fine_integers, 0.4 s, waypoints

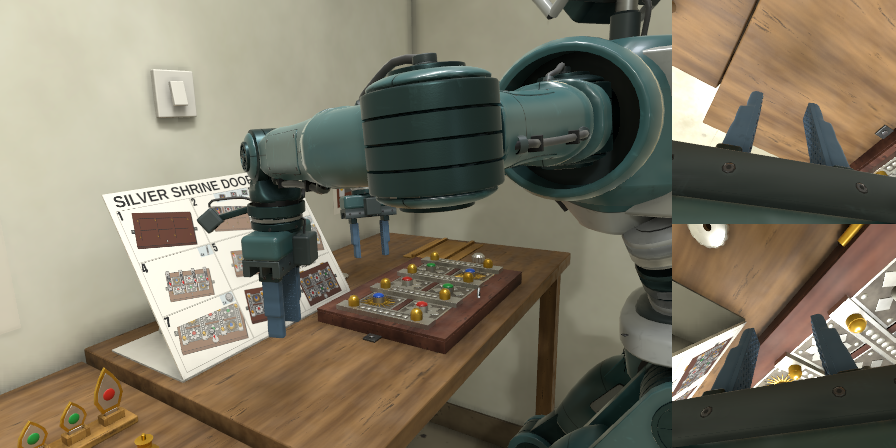R 479 -16 81, -13 11 -99, -63 -77 0, 51. L 330 410 113, 0 0 -100, 34 -94 0, 40. Base. Camera -88 834 359, 60 -77 -21, -80 -60 -5
47897,-1577,8131,-28948,10337,2440,5085,33031,41035,11325,30914,5489,0,4034,0,0,0

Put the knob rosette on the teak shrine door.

56303,-3638,7810,-28943,10366,2471,5085,33034,41038,11319,30917,5488,-5,4034,-18,13,0
